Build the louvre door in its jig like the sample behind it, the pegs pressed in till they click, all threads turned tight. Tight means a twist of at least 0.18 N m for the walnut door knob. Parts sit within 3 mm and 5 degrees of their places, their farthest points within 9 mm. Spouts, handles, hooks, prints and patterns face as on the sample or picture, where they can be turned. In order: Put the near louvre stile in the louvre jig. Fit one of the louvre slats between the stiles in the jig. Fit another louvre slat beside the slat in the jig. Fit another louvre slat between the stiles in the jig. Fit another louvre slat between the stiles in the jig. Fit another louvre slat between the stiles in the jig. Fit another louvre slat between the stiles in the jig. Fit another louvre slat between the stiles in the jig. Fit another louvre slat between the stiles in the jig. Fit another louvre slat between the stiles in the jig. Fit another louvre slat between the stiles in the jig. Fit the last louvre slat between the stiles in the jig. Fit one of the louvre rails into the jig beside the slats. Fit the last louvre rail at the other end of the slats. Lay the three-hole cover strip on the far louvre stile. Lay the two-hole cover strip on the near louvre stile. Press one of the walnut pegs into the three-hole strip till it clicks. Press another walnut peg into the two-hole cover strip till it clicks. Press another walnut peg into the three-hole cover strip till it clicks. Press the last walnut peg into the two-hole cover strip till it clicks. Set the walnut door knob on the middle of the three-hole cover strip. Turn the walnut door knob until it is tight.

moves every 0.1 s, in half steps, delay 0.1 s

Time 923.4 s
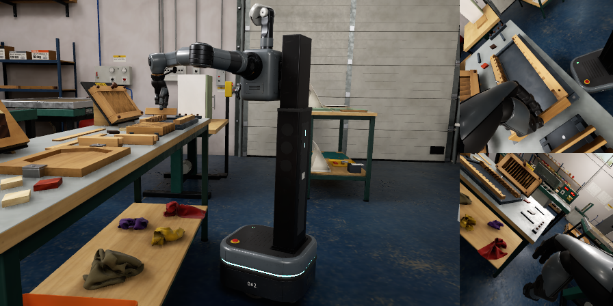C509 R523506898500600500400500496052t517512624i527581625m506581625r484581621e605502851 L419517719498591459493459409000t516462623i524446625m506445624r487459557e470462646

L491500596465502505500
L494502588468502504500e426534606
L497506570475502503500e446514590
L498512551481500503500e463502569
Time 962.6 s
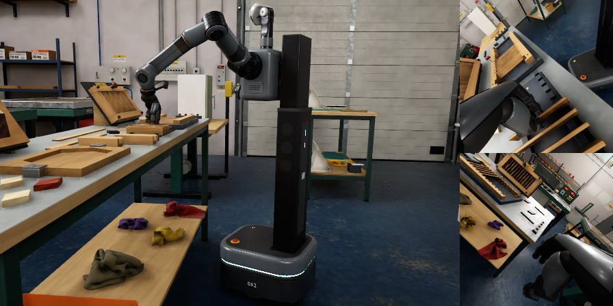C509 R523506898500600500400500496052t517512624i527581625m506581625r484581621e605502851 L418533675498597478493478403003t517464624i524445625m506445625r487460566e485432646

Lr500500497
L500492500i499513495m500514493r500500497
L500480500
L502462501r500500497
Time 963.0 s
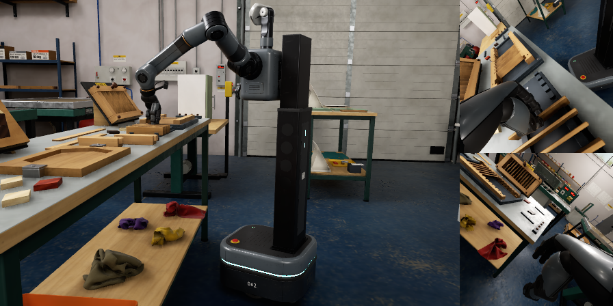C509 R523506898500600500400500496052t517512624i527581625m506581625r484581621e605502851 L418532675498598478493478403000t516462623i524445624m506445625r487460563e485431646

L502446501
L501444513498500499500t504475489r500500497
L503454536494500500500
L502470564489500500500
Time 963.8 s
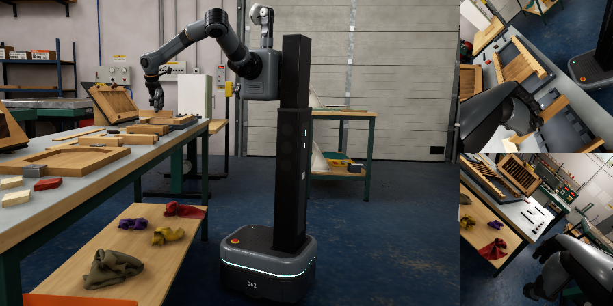C509 R523506898500600500400500496052t517512624i527581625m506581625r484581621e605502851 L418518694498595468492468406000t517461623i524444625m506445625r487459557e485430647

L503502607484502502500
L505500608486502503500
L503500607486500503500
L503500607484500502500
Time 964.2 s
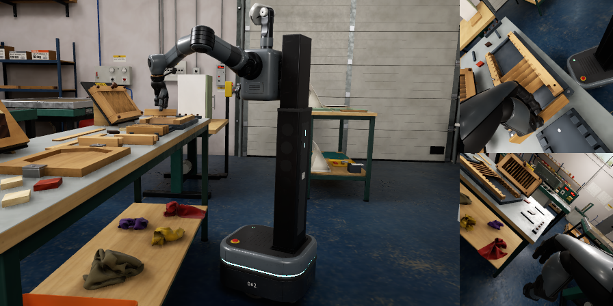C509 R523506898500600500400500496052t517512624i527581625m506581625r484581621e605502851 L419518714497591458491458410000t517461623i524444624m506445625r486457556e470447648

L503500607484500502500e417582576
L503500607484502502500e423566592
L505502608484502502500e430552605
L507502609485502500500e440538614
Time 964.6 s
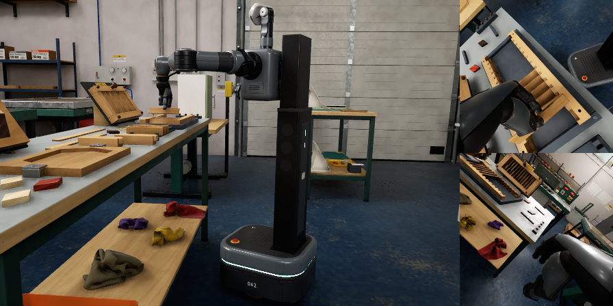C509 R523506898500600500400500496052t517512624i527581625m506581625r484581621e605502851 L420518739495584446492446416000t517461623i524444624m506445625r486457556e452465664

L505502608484502502500
L505504604484502502500
L505508597487502501500
L505516582488502502500
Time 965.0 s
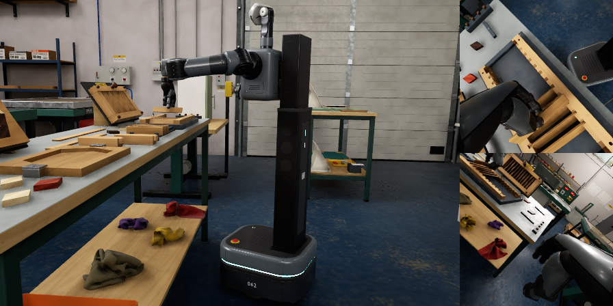C509 R523506898500600500400500496052t517512624i527581625m506581625r484581621e605502851 L421518763494576435491435424000t517461623i524444624m506445625r486457556e441472690

L503522566490502502500
L502520548
L500516530497500501500
L499510517
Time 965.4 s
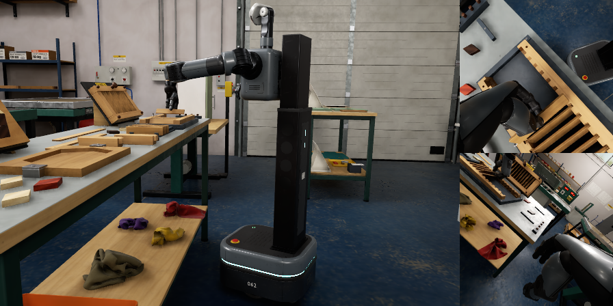C509 R523506898500600500400500496052t517512624i527581625m506581625r484581621e605502851 L421522778493571430491430429000t517461623i524444624m506445625r486457556e440474708

hold
Lt503476490m500514492
hold
hold
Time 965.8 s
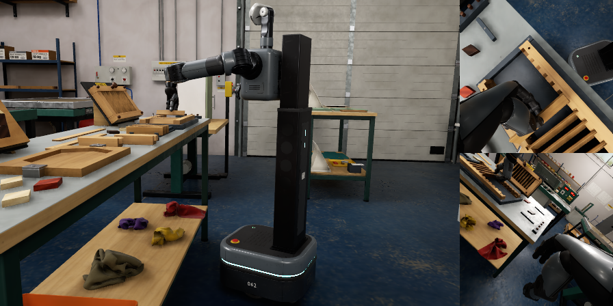C509 R523506898500600500400500496052t517512624i527581625m506581625r484581621e605502851 L421523780493570429492429430000t517461623i524444624m506445625r486457556e440475711

L502500501503502499500
L502502501503504497500
L500504500505504498500
L500504500505504498500
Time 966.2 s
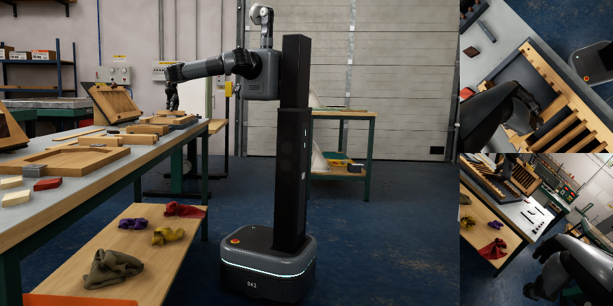C509 R523506898500600500400500496052t517512624i527581625m506581625r484581621e605502851 L422524780492572431490430429000t517461623i524444624m506445625r486457556e440475710

L500508500
L500510500
L499512497
L499512491
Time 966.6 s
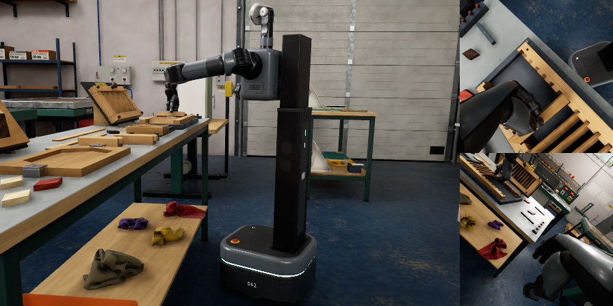C509 R523506898500600500400500496052t517512624i527581625m506581625r484581621e605502851 L422525780492573432488432428000t517461623i524444624m506445625r486457556e440476709

L499516482
L500524474
L498526473
L497524475
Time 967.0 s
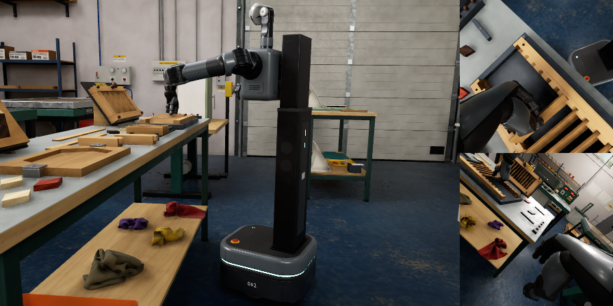C509 R523506898500600500400500496052t517512624i527581625m506581625r484581621e605502851 L421529777492573432488432428000t517461623i524444624m506445625r486457556e440477706

L500514485
L500504494
hold
hold
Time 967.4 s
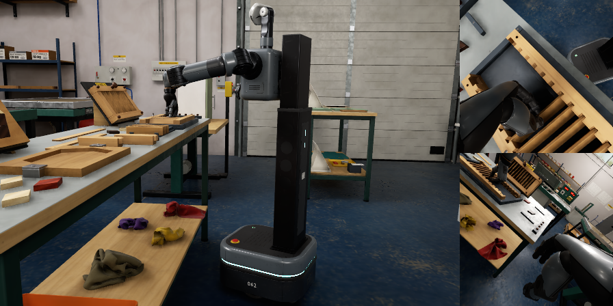C509 R523506898500600500400500496052t517512624i527581625m506581625r484581621e605502851 L421532773492573432488432428000t517461623i524444624m506445625r486457556e441479703

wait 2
Lt502488496i499507497m500508496
L500498500t499500500i500501500m500501500
L499498502t500501500i500499500m500499500
L501496503t500501500i500498500m500498500
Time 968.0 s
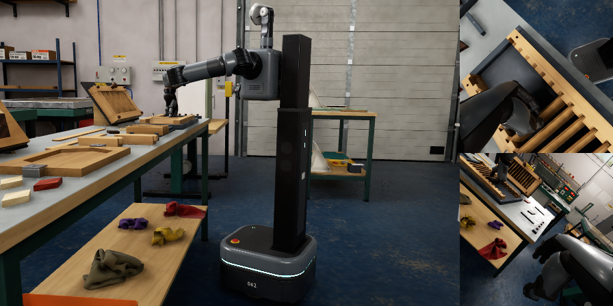C509 R523506898500600500400500496052t517512624i527581625m506581625r484581621e605502851 L421532773492573432488432428001t517462624i524444625m506445625r486457556e441479703

L502482510t500501499m500498499
L502464516t500502500i500497500m500497500
L501448509t500505500i500495500m500494499r500502504
L500444489502500501500r500503506e495472487
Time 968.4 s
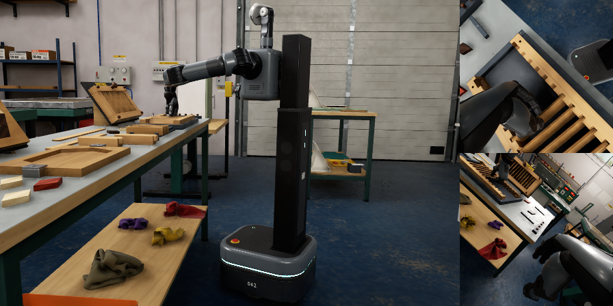C509 R523506898500600500400500496052t517512624i527581625m506581625r484581621e605502851 L421528775492573432488432428007t517464623i525440625m506441625r486457556e440477704

L499458454506498500500i500498500m500497499r500502507e500474444
L497476423512498498500r500501506e509486411
L496492401514498497500i500501500m500501500r500500505
L495500392514498497500
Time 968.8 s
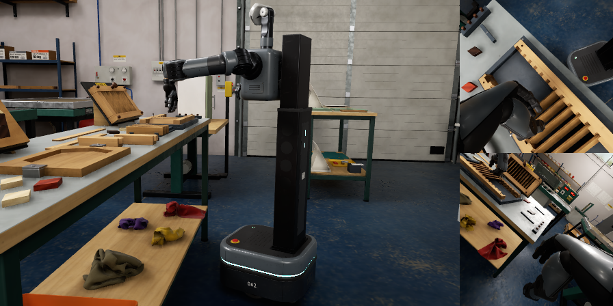C509 R523506898500600500400500496052t517512624i527581625m506581625r484581621e605502851 L421519767492576436489436424015t517468623i525437625m506437624r487460563e441473694

L496504388514498497500
L496504388515498500500
L496502388515496500500
L496502390514496497500
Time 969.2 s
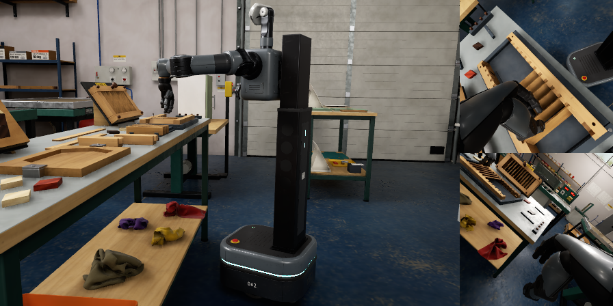C509 R523506898500600500400500496052t517512624i527581625m506581625r484581621e605502851 L420520743494584445489445417014t517468623i525438625m506438624r487460566e450468667

L496502388514498497500
L496502390514498497500
L496502390513498499500
L495502387515498500500
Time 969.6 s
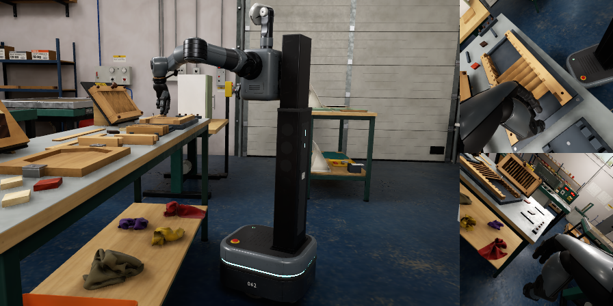C509 R523506898500600500400500496052t517512624i527581625m506581625r484581621e605502851 L419521719496589455490455411014t517468623i525438625m506438624r487460566e467452649

L495502387516498498500
L495502387514496497500e557428504
L496502390514498497500e544454503
L495502392515498500500
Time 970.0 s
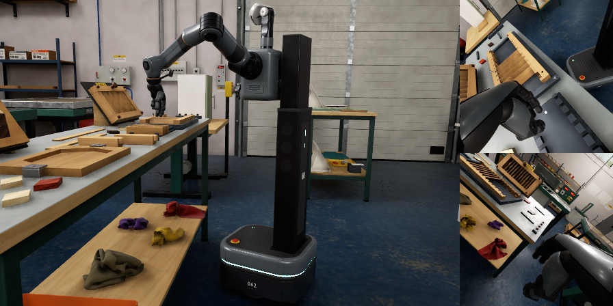C509 R523506898500600500400500496052t517512624i527581625m506581625r484581621e605502851 L419521698497593464491464407014t517468623i525438625m506438624r487460566e483431647

L496502401513498499500
L496506414510500498500
L497516438507500499500
L498530462504500500500
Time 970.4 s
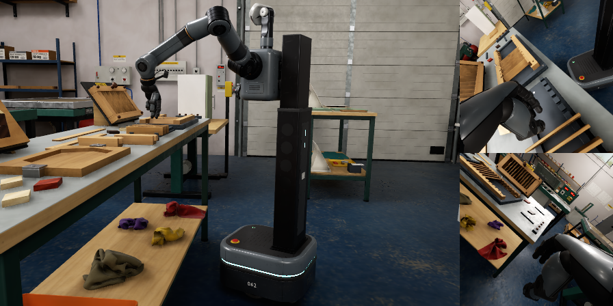C509 R523506898500600500400500496052t517512624i527581625m506581625r484581621e605502851 L418522674498597476492475403014t517468623i525438625m506438624r487460566e488427647

L501538483
L500540496
L500532500
L500522500
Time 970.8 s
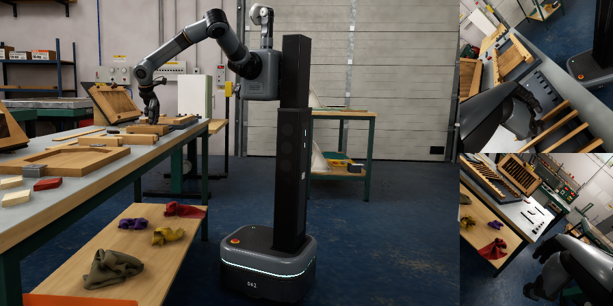C509 R523506898500600500400500496052t517512624i527581625m506581625r484581621e605502851 L417530669498597478492478403014t517468623i525438625m506438624r487460566e486430647

L500512500
hold
hold
hold
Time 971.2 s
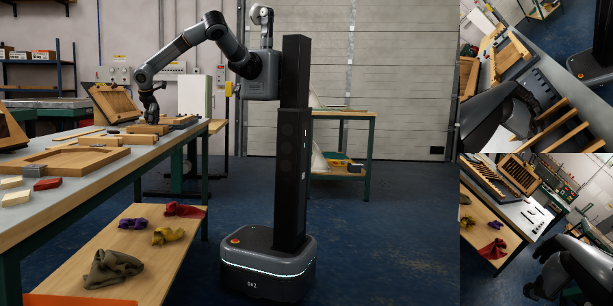C509 R523506898500600500400500496052t517512624i527581625m506581625r484581621e605502851 L417533669498597477492477403014t517468623i525438625m506438624r487460566e485431646

Lt500495500i499505500m500505500
hold
Li499506500m500505500
Lt500496500i499506500m500505500
Lt500501500i499506500m500505500
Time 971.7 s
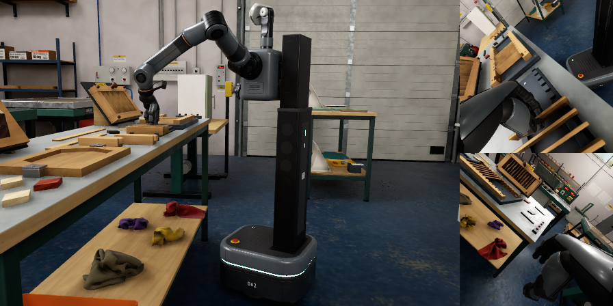C509 R523506898500600500400500496052t517512624i527581625m506581625r484581621e605502851 L417533669498597477492477403006t517465624i524442625m506443625r487460566e485431646

Lt500499500i500502500m500501500
Lt501489496i500505497m500503497r500500499
Lt503478492i499508496m500506496r500500497
Lt504472488i499513494m500511494
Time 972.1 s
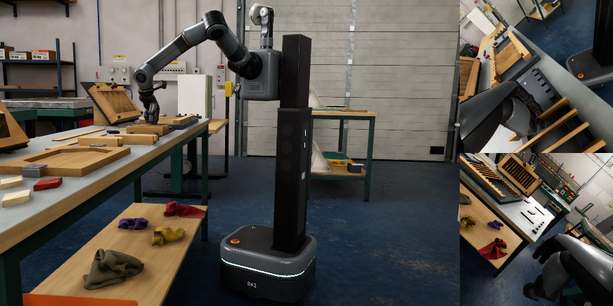C509 R523506898500600500400500496052t517512624i527581625m506581625r484581621e605502851 L417533669498597477492477403004t516465624i524445625m506445625r487460566e485431646

Lt504475489r500500497
L500492500r500500497
L500480500
L500462500i499514494r500500497
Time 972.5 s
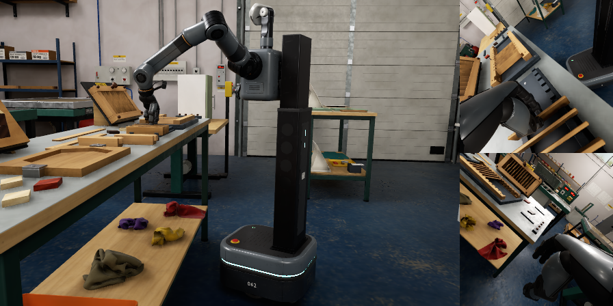C509 R523506898500600500400500496052t517512624i527581625m506581625r484581621e605502851 L417532669498597478492478403000t517462623i524445625m506445624r487459563e485431646

L502446501
L502444516498500499500t503477490r500500497
L502454538496500498500
L502470564492500499500
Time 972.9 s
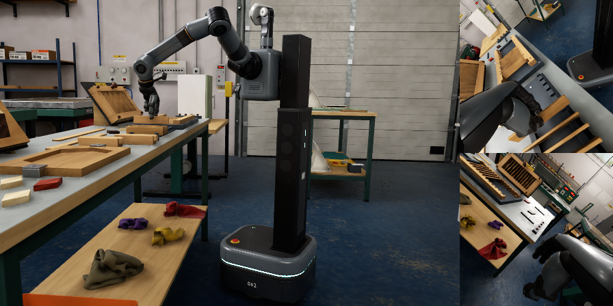C509 R523506898500600500400500496052t517512624i527581625m506581625r484581621e605502851 L417522671498597477492477403000t517461623i524445625m506445624r487459560e488427647

L505488588488500502500r500499498
L505498604487502501500
L504500610487502501500
L503500609487502501500r500498499
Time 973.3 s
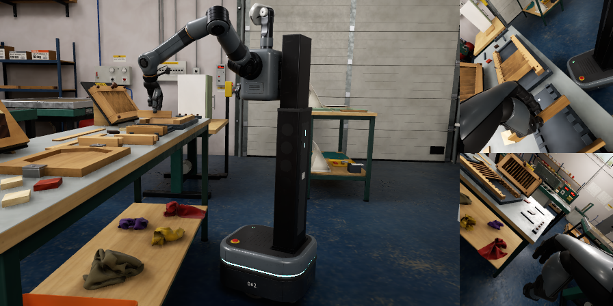C509 R523506898500600500400500496052t517512624i527581625m506581625r484581621e605502851 L418518685498596471492470405000t516461623i524445625m506445624r487459557e487427648

L503500607487500501500
L503500607487500501500
L505500608486502503500
L503500607486502503500
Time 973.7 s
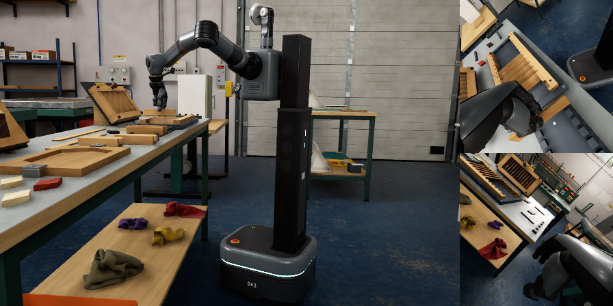C509 R523506898500600500400500496052t517512624i527581625m506581625r484581621e605502851 L419518711497591459491459409000t516461623i524445625m506445624r486457556e474442647

L503500607487500501500
L504502610487500501500
L504502610487502501500
L505500608487502501500e435544601
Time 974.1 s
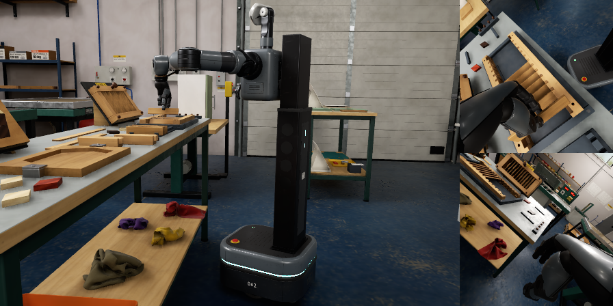C509 R523506898500600500400500496052t517512624i527581625m506581625r484581621e605502851 L420518734496586450491449414000t516461623i524445625m506445624r486457556e456465659

L505500608486502503500
L505500608486502503500
L505502608487502501500
L505504604488502502500
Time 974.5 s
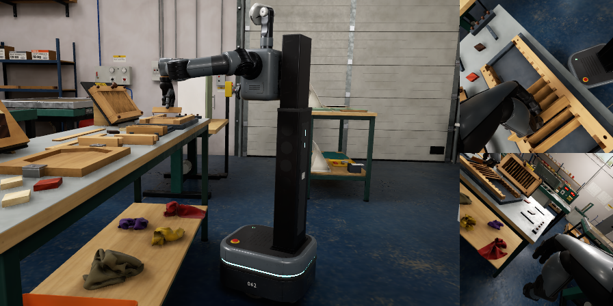C509 R523506898500600500400500496052t517512624i527581625m506581625r484581621e605502851 L421518758495580440490440421000t516461623i524445625m506445624r486457556e444473683

L505510597490502502500
L505516582490502502500
L503520566491502501500
L502520548496502500500
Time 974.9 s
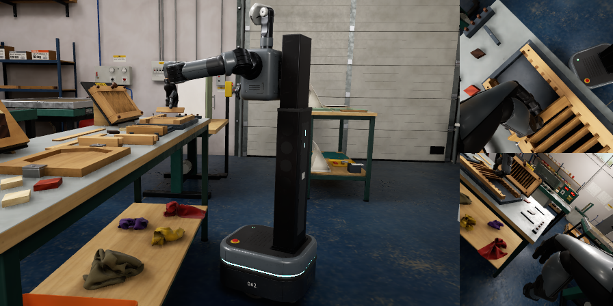C509 R523506898500600500400500496052t517512624i527581625m506581625r484581621e605502851 L421520778493574433490433427000t516461623i524445625m506445624r486457556e440475707

L501514533497502501500
L501508518
hold
L500500500
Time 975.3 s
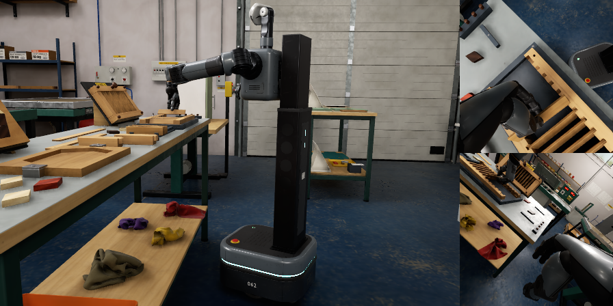C509 R523506898500600500400500496052t517512624i527581625m506581625r484581621e605502851 L422523786493572431489430429000t516461623i524445625m506445624r486457556e441476717

hold
hold
L500504500502496501500
L499510502501492503500
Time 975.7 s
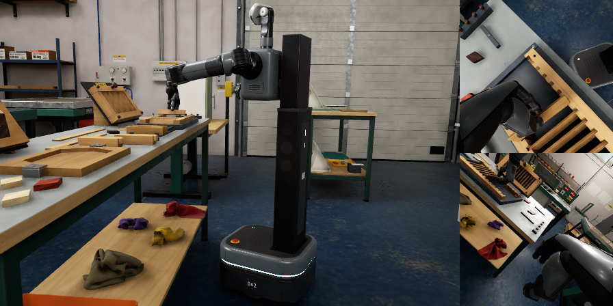C509 R523506898500600500400500496052t517512624i527581625m506581625r484581621e605502851 L422523786492572431489430429000t516461623i524445625m506445624r486457556e441476717

L500512500
L500512500500498500500
L502512496
L499512491
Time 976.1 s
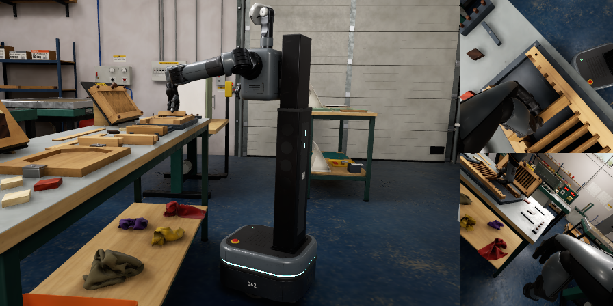C509 R523506898500600500400500496052t517512624i527581625m506581625r484581621e605502851 L422526787494572431493431428000t516461623i524445625m506445624r486457556e441477717

L499516482t504478491i499515494
L497522475
L499526471
L498524473
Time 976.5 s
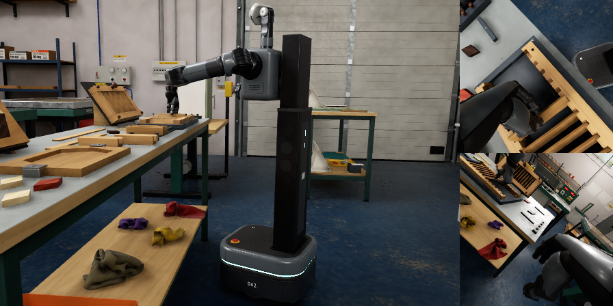C509 R523506898500600500400500496052t517512624i527581625m506581625r484581621e605502851 L422529783494572431493431428000t516461623i524445625m506445624r486457556e441479713

L500514485
L500504496
hold
hold
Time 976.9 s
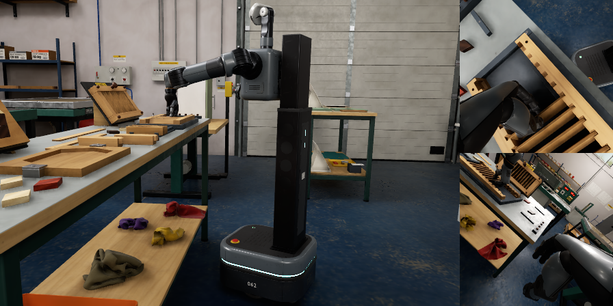C509 R523506898500600500400500496052t517512624i527581625m506581625r484581621e605502851 L421532780494572431493431428000t517462623i524445625m506445624r486457556e441480710

Lt503483494i499511496m500509496
L500500500t501494499i500504499m500503499
L500498500t500501500i500499500m500499500
L499496502t500501500i500499500m500499500
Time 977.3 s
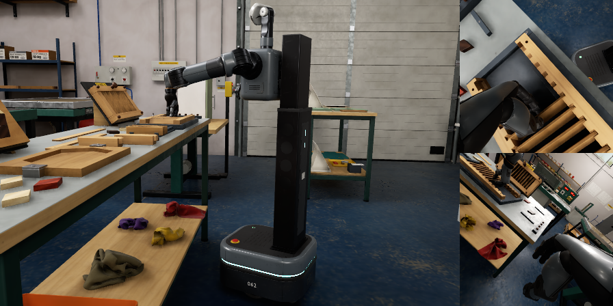C509 R523506898500600500400500496052t517512624i527581625m506581625r484581621e605502851 L421532780494572431493431428001t517462623i524445625m506445624r486457556e441480710

L501482509t500501499i500498499m500498499
L502464516t500502499i500498499m500498499
L502448510t500504500i501495499m500496499r500501502
L502442490502500501500i500496499m500496499r500502505e493472486
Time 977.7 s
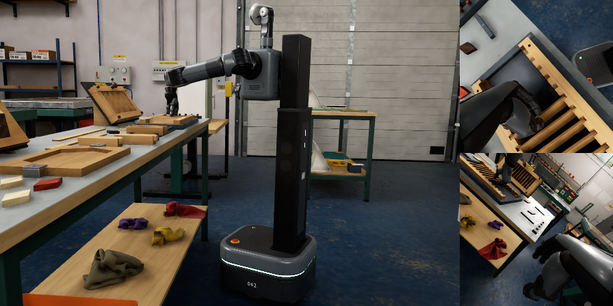C509 R523506898500600500400500496052t517512624i527581625m506581625r484581621e605502851 L421529782494572431493431428007t516464623i525440625m506441625r486457556e441479712

L499456454506500500500t500503501i500496500m500497501r500503506e494480448
L496476420510498498500r500502507e501492409
L496494401512498496500i500501500r500501505e511494385
L496500390513500499500i500501500r500500504e523496377
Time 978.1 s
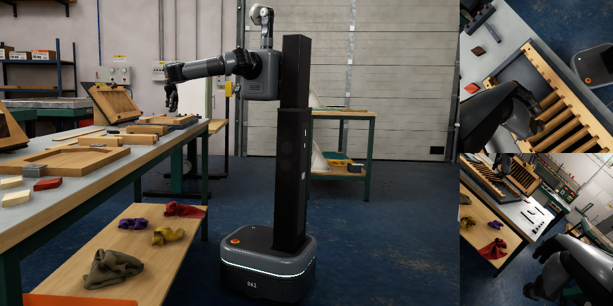C509 R523506898500600500400500496052t517512624i527581625m506581625r484581621e605502851 L421520774495575434493434425014t516468623i525437624m506438625r487460562e440475701

L496502388513500499500e534488376
L496502390513500499500
L496502388513498499500r500500501
L496502388514498497500
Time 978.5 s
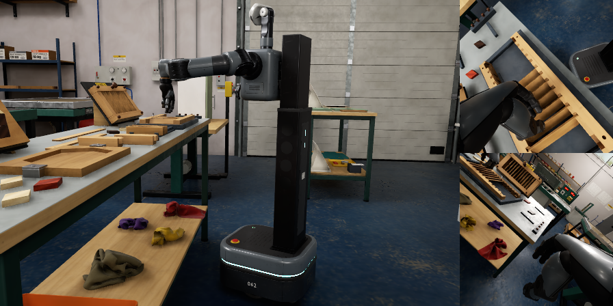C509 R523506898500600500400500496052t517512624i527581625m506581625r484581621e605502851 L420520750495582443493443418014t516468624i525438624m506438625r487460566e447472674

L495502387514500497500
L495502387512500498500
L496502388512498498500
L496502390514498497500
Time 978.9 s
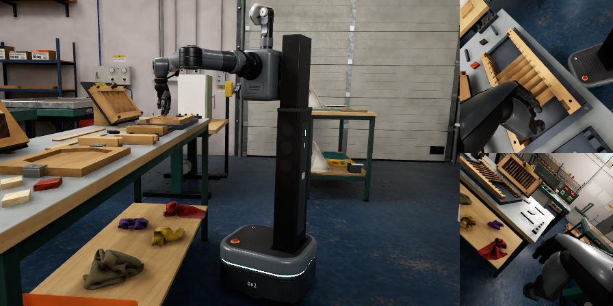C509 R523506898500600500400500496052t517512624i527581625m506581625r484581621e605502851 L419521726496588452492452413014t516468624i525438624m506438625r487460567e463459652

L494502389514500497500
L495500387513500499500
L495500387513498499500
L495500387513498499500
